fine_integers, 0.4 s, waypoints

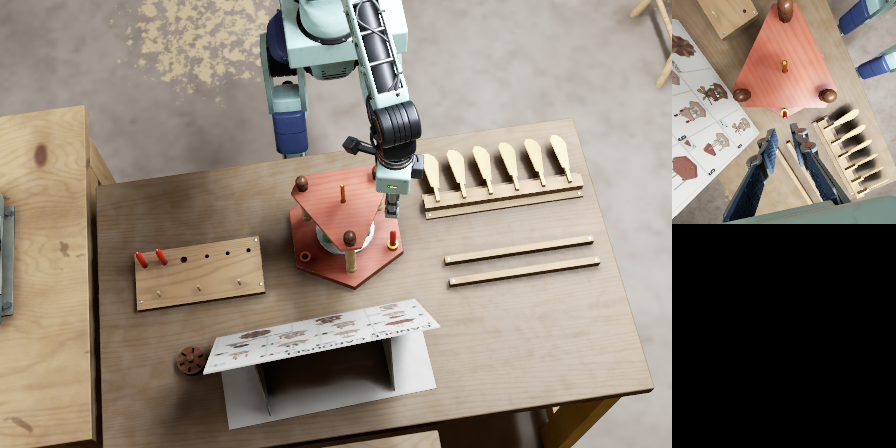R 539 55 227, 1 -1 -100, -97 25 -1, 25. Base. Camera 1286 -96 1747, -43 2 -90, 14 99 -4
53932,5510,22702,-19242,24795,-213,2458,0,0,0

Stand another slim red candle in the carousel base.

53120,-2320,26457,-20342,24027,-185,2857,1,-3,0
